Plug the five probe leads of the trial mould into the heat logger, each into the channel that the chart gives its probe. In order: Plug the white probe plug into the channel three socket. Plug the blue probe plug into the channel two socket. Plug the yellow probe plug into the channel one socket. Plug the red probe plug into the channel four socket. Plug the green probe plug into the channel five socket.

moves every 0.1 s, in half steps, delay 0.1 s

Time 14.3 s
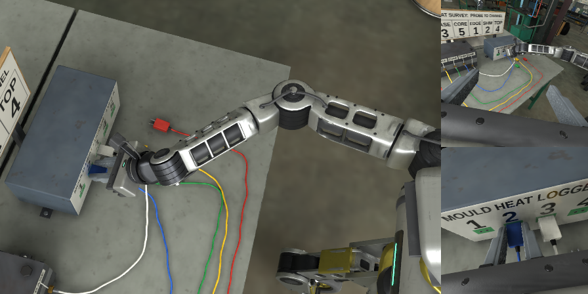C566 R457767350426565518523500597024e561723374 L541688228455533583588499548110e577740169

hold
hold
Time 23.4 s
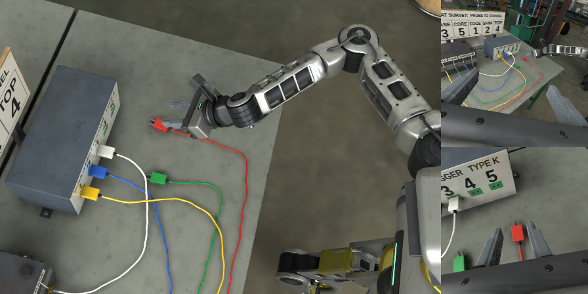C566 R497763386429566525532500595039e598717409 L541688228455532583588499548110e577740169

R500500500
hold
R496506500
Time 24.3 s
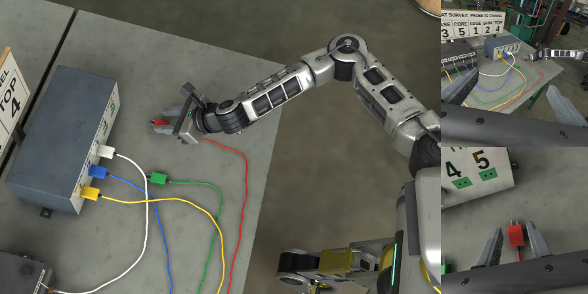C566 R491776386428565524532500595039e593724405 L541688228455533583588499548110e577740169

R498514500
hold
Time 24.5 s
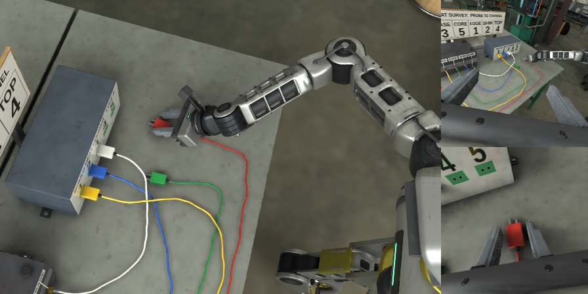C566 R491778386428565524532500595039e592724405 L541688228455533583588499548110e577740169

hold
R500500500500500500461
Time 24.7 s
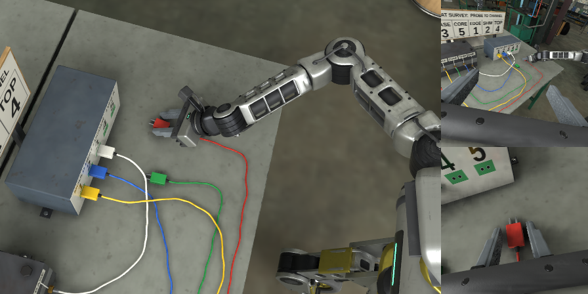C566 R491778386428565524532500595036e592724405 L541688228455533583588499548110e577740169

hold
hold
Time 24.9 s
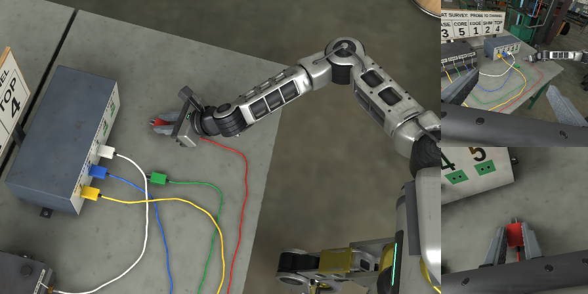C566 R491778386428565524532500595024e592724405 L541688228455533583588499548110e577740169

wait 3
R492480499
R481462494
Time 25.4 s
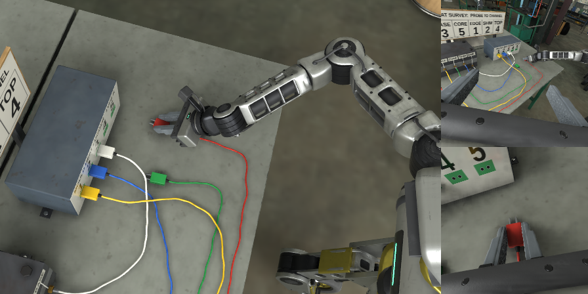C566 R491778386428566524532500595024e592724405 L541688228455533583588499548110e577740169

R459456474500494500500e467480487
R439462451500490500500e447484473
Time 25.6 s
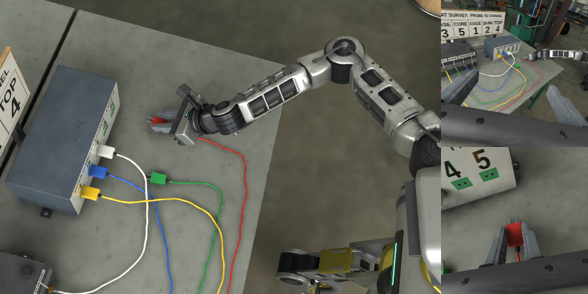C566 R488773385428565524531500595024e589722403 L541688228455533583588499548110e577740169

R428470440500488500500e434490460
R429482446500490500500
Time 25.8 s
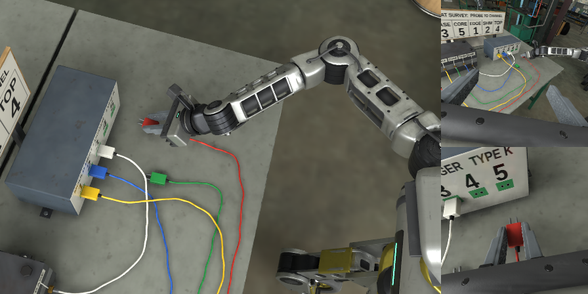C566 R478769378427566520526500597024e582721399 L541688228455533583588499548110e577740169

R439490469500494500500
R453494492
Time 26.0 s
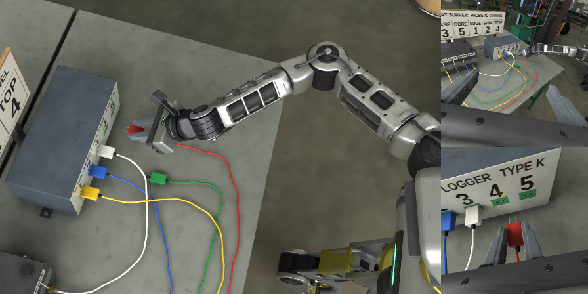C566 R473768374427566518524500597024e576721395 L541688228455533583588499548110e577740169

R476496502500498502500
hold
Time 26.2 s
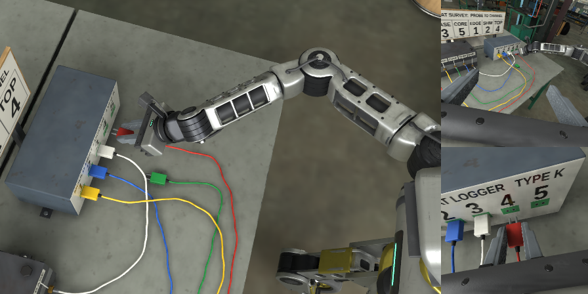C566 R468767374427566518523500597024e574721393 L541688228455533583588499548110e577740169

R500500500
hold
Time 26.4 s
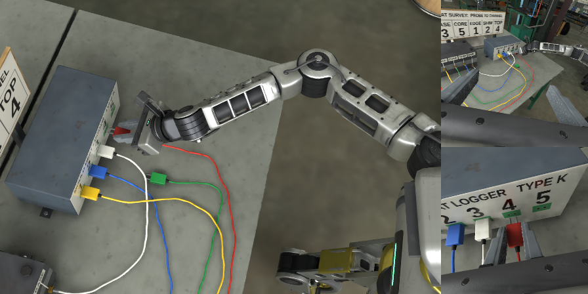C566 R468767374426565517523500597024e574721393 L541688228455533583588499548110e577740169

hold
R496502502
R492502503
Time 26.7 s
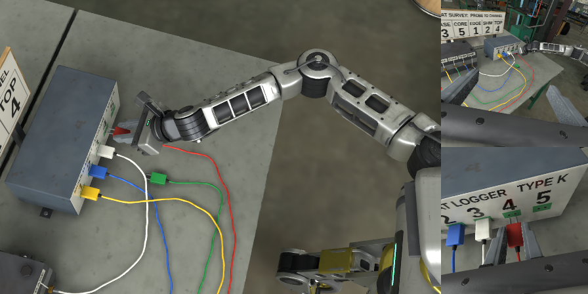C566 R468767374426565517523500597024e574721393 L541688228455533583588499548110e577740169

R490502501
R488500501
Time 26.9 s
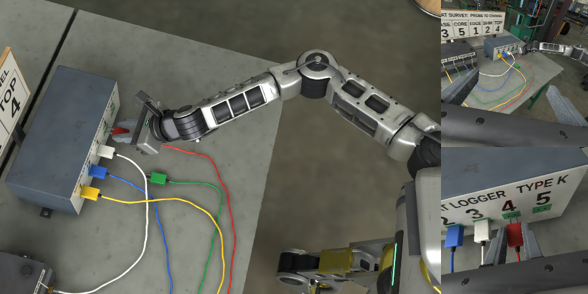C566 R467768374426565517523500597024e573721392 L541688228455533583588499548110e577740169

R488498503
R488498503
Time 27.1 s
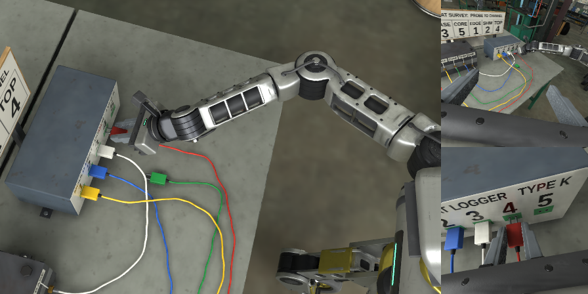C566 R466767374426565517523500597024e572721391 L541688228455532583588499548110e577740169

R488502503
R488502503
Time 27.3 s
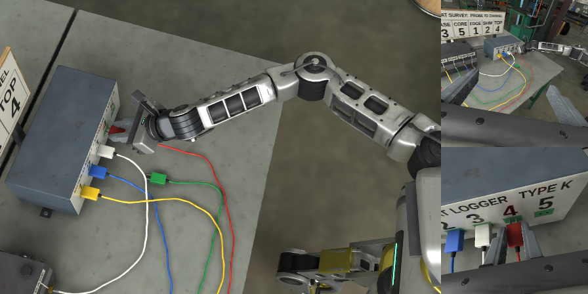C566 R465767375426565517523500597024e572721390 L541688228455533583588499548110e577740169

R488502503
R484502505
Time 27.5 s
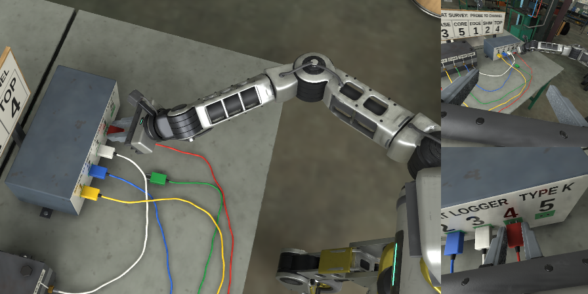C566 R464767375426565517523500597024e571721390 L541688228455532583588499548110e577740169

R482502506
R484502505
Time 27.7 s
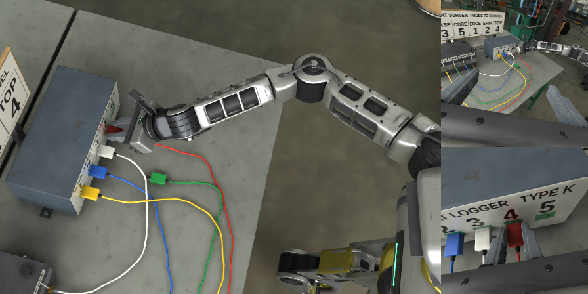C566 R463767375427566517523500597024e570721389 L541688228455532583588499548110e577740169

R492502503
R496502502
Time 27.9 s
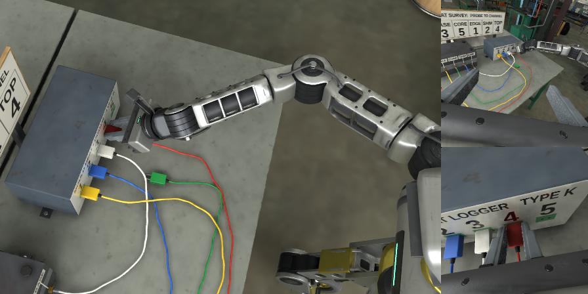C566 R463767375427566517523500597024e570721389 L541688228455532583588499548110e577740169

R500502500
hold
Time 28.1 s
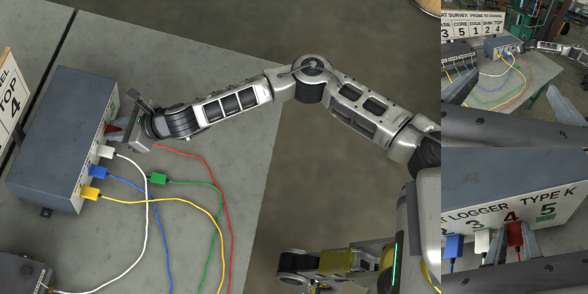C566 R463767375426565517523500597024e571721389 L541688228455532583588499548110e577740169

hold
R498500500500500500514
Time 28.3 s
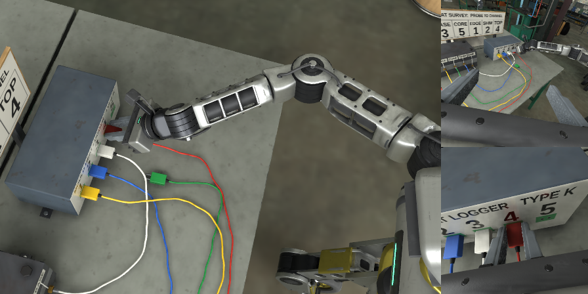C566 R463767375426565517523500597024e571721389 L541688228455532583588499548110e577740169

hold
hold
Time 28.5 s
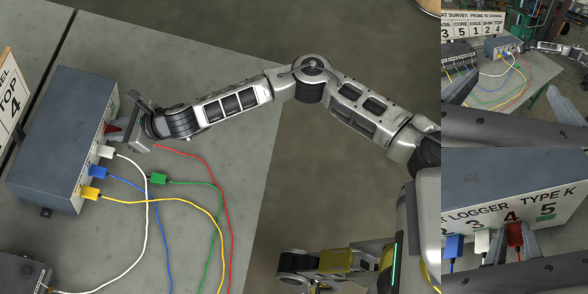C566 R463767375426565517523500597038e571721389 L541688228455533583588499548110e577740169

hold
R502500500
R510488497
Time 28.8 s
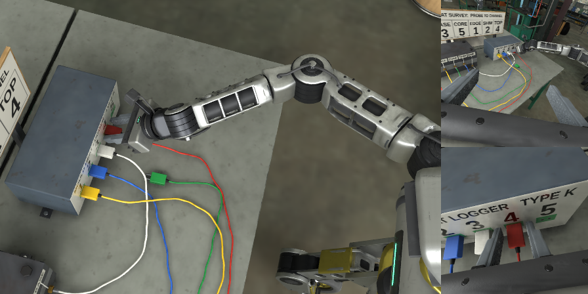C566 R463767375426565517522500597038e571721389 L541688228455533583588499548110e577740169

R524472494
R542468480
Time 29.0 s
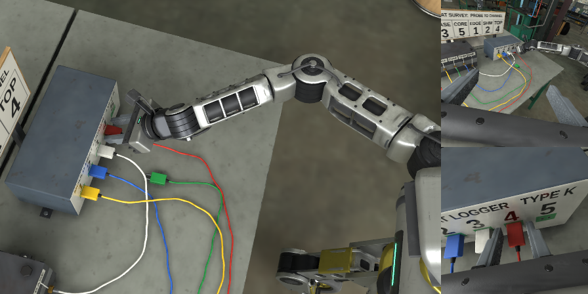C566 R465764374426565517523500597038e572720391 L541688228455533583588499548110e577740169

R561480462500498498500e531486531
R575492445e531490529
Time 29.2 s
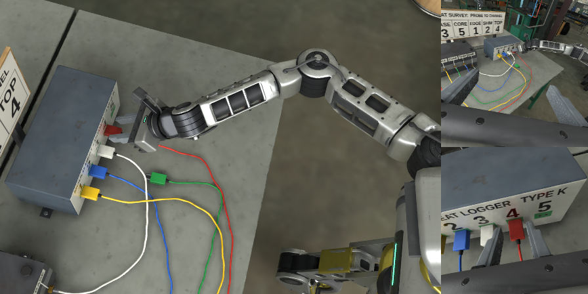C566 R472762370426565517522500598038e576719395 L541688228455532583588499548110e577740169

R583500436500498500500
R584506434500496500500
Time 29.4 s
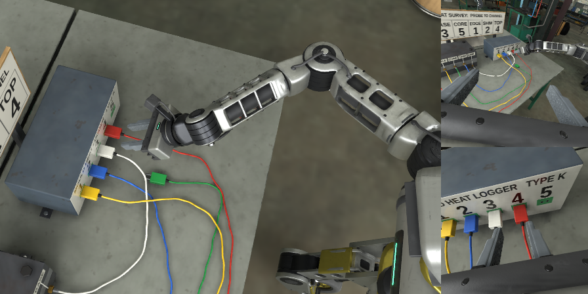C566 R478762365426565516521500598038e579719398 L541688228455533583588499548110e577740169

R583506438500496498500
R568506450
